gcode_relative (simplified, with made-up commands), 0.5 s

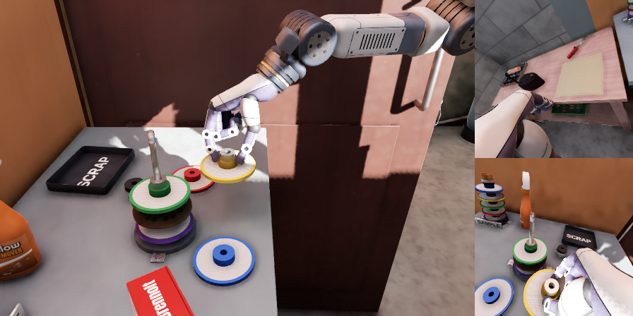R 412 -374 110, 30 29 -91, 70 -71 0, 14, tips 14 28 124, 15 68 125, 6 45 63, -10 43 56, -22 41 51. L 466 208 216, 0 0 -100, -100 0 0, 96, tips 15 12 123, 21 -106 124, 4 -106 125, -13 -107 122, -28 -104 102. Base. Camera 663 61 410, -45 -73 -52, -85 53 -1

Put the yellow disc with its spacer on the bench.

T1 G91 G1 X0.7 Y0.1 Z-74.4 A0.1 B0.2 C2.7 S0.0
T1 M100 (thumb) 0.1 -5.4 2.2
T1 M100 (index) -0.1 4.0 1.8
